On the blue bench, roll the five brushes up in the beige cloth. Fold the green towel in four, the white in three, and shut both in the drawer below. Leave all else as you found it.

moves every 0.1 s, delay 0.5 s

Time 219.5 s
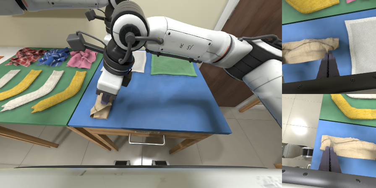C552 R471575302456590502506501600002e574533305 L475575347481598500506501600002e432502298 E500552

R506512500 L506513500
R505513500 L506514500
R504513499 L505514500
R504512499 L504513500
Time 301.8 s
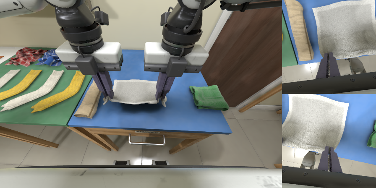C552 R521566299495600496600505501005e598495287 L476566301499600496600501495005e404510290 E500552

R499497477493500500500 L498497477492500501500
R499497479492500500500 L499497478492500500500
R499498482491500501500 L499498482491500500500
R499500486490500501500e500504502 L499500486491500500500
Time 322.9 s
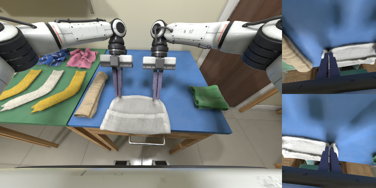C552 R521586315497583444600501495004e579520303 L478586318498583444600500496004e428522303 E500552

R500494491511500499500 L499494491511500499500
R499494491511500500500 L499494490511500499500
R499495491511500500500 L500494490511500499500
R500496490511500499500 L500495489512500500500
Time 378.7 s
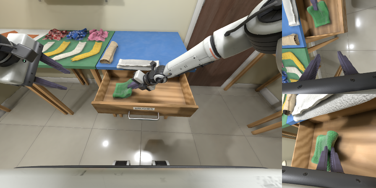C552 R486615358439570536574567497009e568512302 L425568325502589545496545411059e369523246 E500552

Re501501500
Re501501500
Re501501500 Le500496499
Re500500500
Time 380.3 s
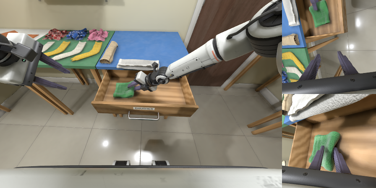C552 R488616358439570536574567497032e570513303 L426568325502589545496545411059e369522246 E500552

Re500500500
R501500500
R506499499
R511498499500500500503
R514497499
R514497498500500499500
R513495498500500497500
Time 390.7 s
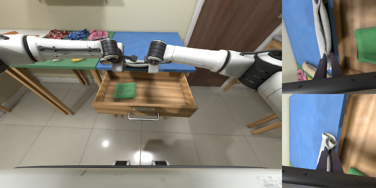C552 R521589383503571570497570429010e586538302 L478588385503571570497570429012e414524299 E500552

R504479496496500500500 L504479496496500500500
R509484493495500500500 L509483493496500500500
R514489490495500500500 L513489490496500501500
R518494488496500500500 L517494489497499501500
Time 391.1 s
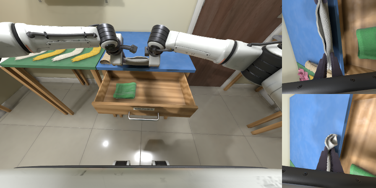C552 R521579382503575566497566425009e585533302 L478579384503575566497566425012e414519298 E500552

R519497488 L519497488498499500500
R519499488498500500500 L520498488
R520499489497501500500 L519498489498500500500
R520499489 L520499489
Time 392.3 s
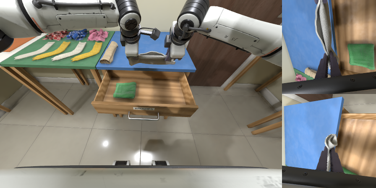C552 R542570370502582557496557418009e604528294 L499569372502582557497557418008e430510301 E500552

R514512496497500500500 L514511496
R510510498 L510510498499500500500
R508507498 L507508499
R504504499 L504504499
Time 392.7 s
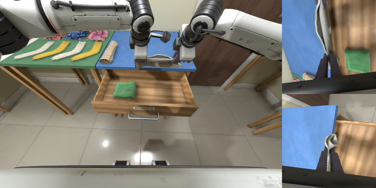C552 R551574367502584555496555417009e611530290 L508574369502584555497555416008e437512302 E500552

hold
hold
hold
hold
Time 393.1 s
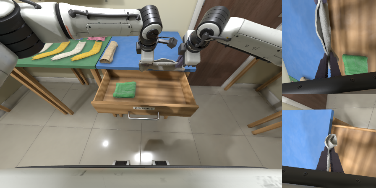C552 R555578366502585553496553415009e615532287 L512578368502584554496554416008e442515303 E500552

L500499500499500500500
hold
L500500500
hold
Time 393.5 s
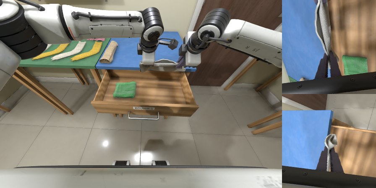C552 R556578366502585553496553415009e615532287 L513578368502584554496554416008e442515303 E500552

hold
hold
hold
R500504500 L500504500
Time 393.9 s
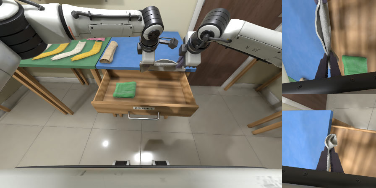C552 R556578366502585553496553415009e615532287 L513578368502585553496553415008e442515303 E500552

R500508500 L499508500
R500512500 L499512500
R500514500 L499514501
R501516500 L500516501
R501516501 L500516501e501505501
R500515501 L500516501e502505501
R500516501 L500515502e502506501
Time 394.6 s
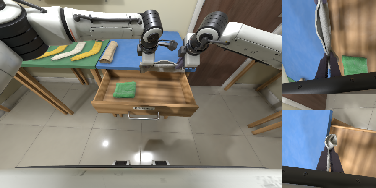C552 R556581366502585553496553415009e615533287 L513581368502585553496553415008e442516304 E500552

R500516502 L499515502
R500515502 L500515502
R501515502 L500516502
R500515503 L500515503
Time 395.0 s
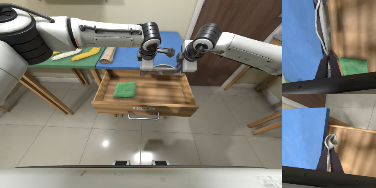C552 R556588366502585553496553415009e615536287 L513588368502585553496553415008e443519304 E500552

R500516504e497503502 L500514504
R500516504 L500515504
R500514505 L500515505
R500514504 L500515505
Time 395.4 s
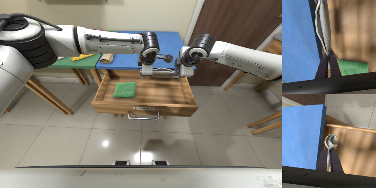C552 R556595367502585553496553415009e615539287 L513595369502585553496553415008e443523305 E500552

R501514504 L500514504
R501514502 L500514502
R500513497 L500513497
R500513492 L500512492
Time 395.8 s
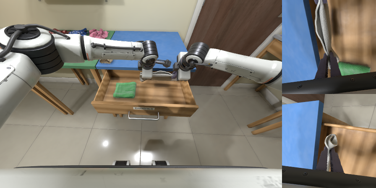C552 R556602369502585553496553415009e614542287 L513602371502585553496553415008e445527305 E500552

R500512489 L499512490
R499511489 L499512490
R499511489 L499511489
R500511489 L499510489
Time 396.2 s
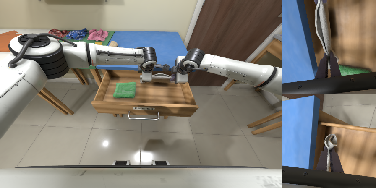C552 R556608370502585553496553415009e613544287 L513608372502585553496553415008e446531305 E500552

R500510489 L499510490e499500501
R500509490e502502498 L500509491
R500507493e501501499 L500506492
R500504495e501500499 L500505494
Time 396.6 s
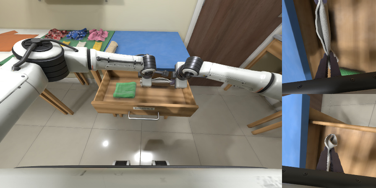C552 R556613365502585553496553415009e614547285 L513613367502585553496553415008e444533305 E500552

R500503497
hold
hold
hold
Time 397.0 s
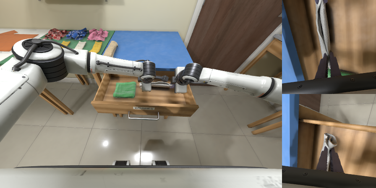C552 R556616361502585553496553416009e616548284 L513616363503585553496553415008e444533305 E500552

R500500499499500500507 L500500498
R500500497499500500510 L499500497499500500507
R500500497499500500506 L499500497
R500500497498500500503 L500500497499500500515
R500500497 L500500497498500500500
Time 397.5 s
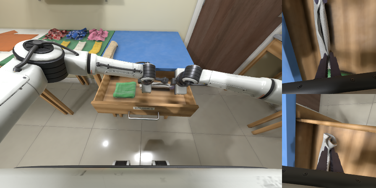C552 R556617361502585553496553415009e616548284 L513617363502585553496553415008e444533305 E500552

R499499497499500500512 L500500497498500500508
R499500497499500500500 L500499498
R500500498499500500500 L500500497499500500500
hold
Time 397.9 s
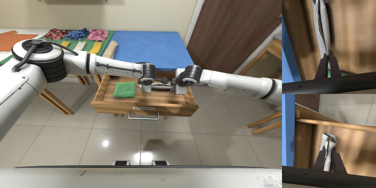C552 R556617359502586552496552415018e616548284 L512617361502585552496552415022e443533305 E500552

R500500499
hold
hold
R500500497498500500500 L500500497498500500500
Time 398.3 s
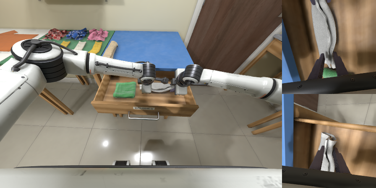C552 R555617358502586550496550414030e616548284 L512617360502586550496551414030e443533305 E500552

R500500493495500500500 L500499493496500500500
R500499490493500500500 L499499490494500500500
R499499487493500501500 L499499487492500501500
R499499485493500501500 L499499485492500501500
R499499484493500500500 L500499484493500500500
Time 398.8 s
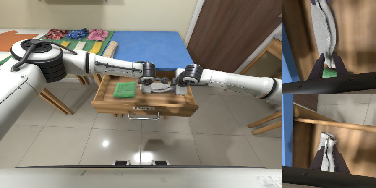C552 R555617357502587549496549413030e616547284 L512617359502587549496549413030e443533305 E500552

R499497486494500500500 L499498486494500500500
R499494488495500500500 L500495488495500500500
R501491491496500500500 L500491492
R500489495 L499488495498500500500
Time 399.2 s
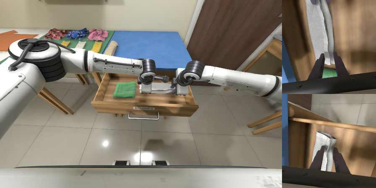C552 R555617352501592540496540409030e616546284 L512616354502592540496540408030e442533305 E500552

R500487497499500500500e501490501 L500487496
R500487497499500500500 L500487496
R500487497499500500500 L499487497499500501500
R500487497 L500486497e499489499
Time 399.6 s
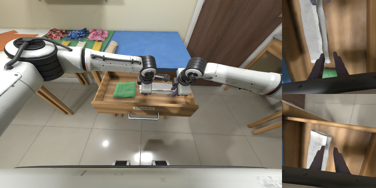C552 R555614347501594533496533406030e617545284 L512614349502594534496534406030e441531305 E500552

R500486498 L500487498e499489499
R500486497 L500487498501500500500
R500487498501500500500 L500487498
R500487499 L500486498501500500500
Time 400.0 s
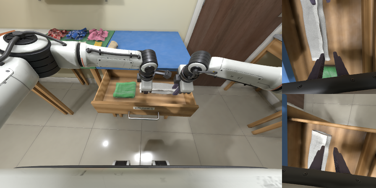C552 R555609345501595532496532405030e618541284 L512608347502595532496532405030e440528305 E500552

R500488499501501500500 L500487499501500500500
R500489499 L500489499501500500500
R500491499501500500500 L500492499501500500500
R500494500 L500494499
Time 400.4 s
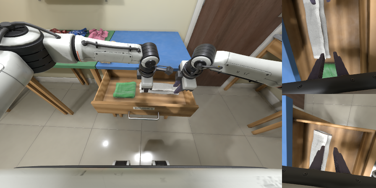C552 R555603344501595532496532405030e618539283 L512603346502595533496533406030e440524305 E500552

R500497500 L500497500
L500499500
hold
hold
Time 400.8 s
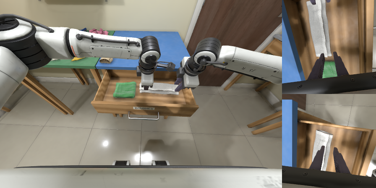C552 R555598344501594534495534406030e619537283 L512598346502594534496534406030e439522304 E500552

R502496498501500500503 L500495494
R504490495501500500509 L499490488
R507484493501500500500 L497485481
R508481492501500500515 L497484476
R510481491501500500500 L497487472e495487497
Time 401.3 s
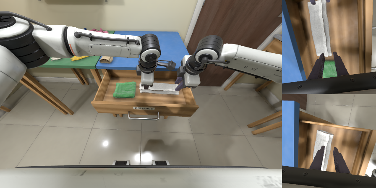C552 R555597344501594534496534406030e619537283 L512597346502594534496534406030e439521304 E500552

R512482491501500500506 L497492470500500500500e495489497
R514482491501500500500 L497497469e496493498
R515483491501500499507 L497500468501500500500e498494498
R516485491501500499500 L497501468
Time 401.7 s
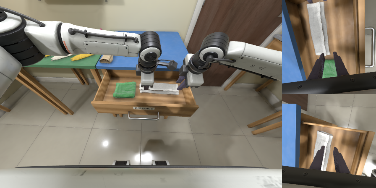C552 R557592342501594535496535407038e622535280 L511592340502594534496534406030e436518303 E500552

R516486491502500500507 L497502468
R517487491 L498502469500500500500
R519488492501500500506 L498503469501500500500
R519488493 L498508471502500500500
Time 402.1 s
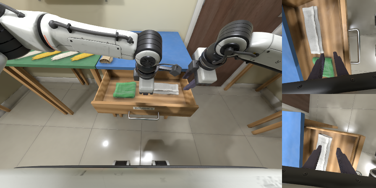C552 R563584338501593537496537407058e627532275 L510589326502594535496535406030e434514302 E500552

R520489493501500500506 L499513474503500500500
R520490493 L499520480503500500500
R521491493501500500506 L499527486502500501500
R521492494 L500531491502500500500
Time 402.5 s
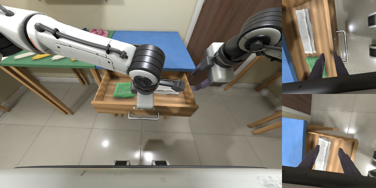C552 R570578334501592539496539408071e632530267 L509590312502593537496537407030e435512302 E500552

R521493494501500500505 L500531495503500500500e515515503
R520494495 L500528500e511513502
R519496495 L500524504
R515497497 L500518507
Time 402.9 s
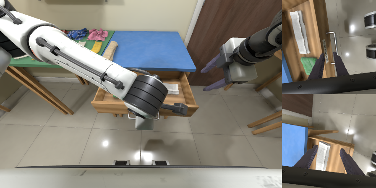C552 R579573331501591541496541409083e636530258 L508597302502591541496541409030e441516303 E500552

R510498498 L500513507
R505499499 L500506505
R502500499501500499503
hold
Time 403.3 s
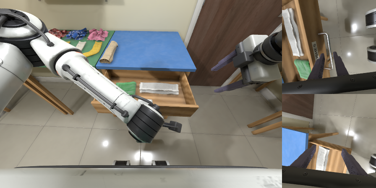C552 R588570328501591542496542409088e639530249 L508609301502590544496544410030e445522305 E500552

R500500500500500500500
hold
hold
hold
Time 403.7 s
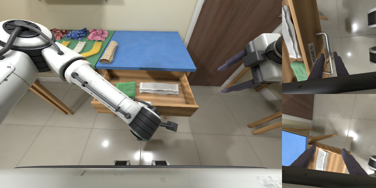C552 R591569327501591542496542409088e640530246 L508614303502590544496544410030e445524305 E500552

L500502501
L500505503
L500508504
L501509504
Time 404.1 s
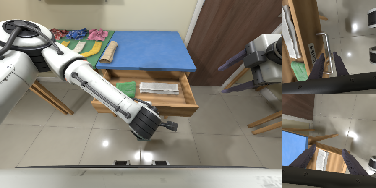C552 R591569327502591542496542410091e640530246 L508614303502590544496544410030e445524305 E500552

L500509504
L500508504
L500506503
L501504502
hold
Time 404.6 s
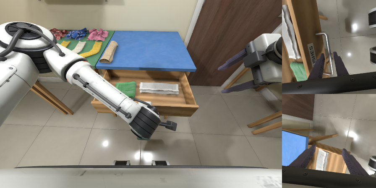C552 R591569327502591542496542410091e640530246 L508616305502590544496544410030e445526305 E500552

hold
hold
L499500500500500500470
hold
